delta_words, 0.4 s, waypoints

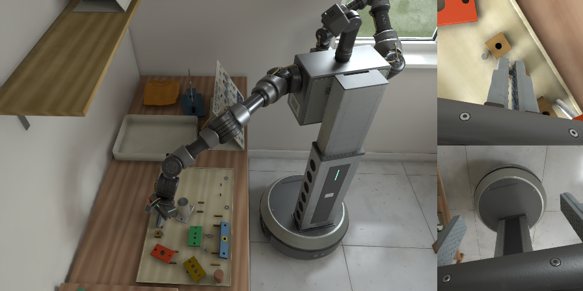R 519 1069 1562, 0 100 0, 98 0 20, 110. L -266 1203 699, -27 93 -23, -66 0 76, 6. Base. Camera 2063, -2 73 68, 100 2 0

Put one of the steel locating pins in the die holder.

R right 0 L left 23 up 101 away 121 cw 16 close 1 B500500500
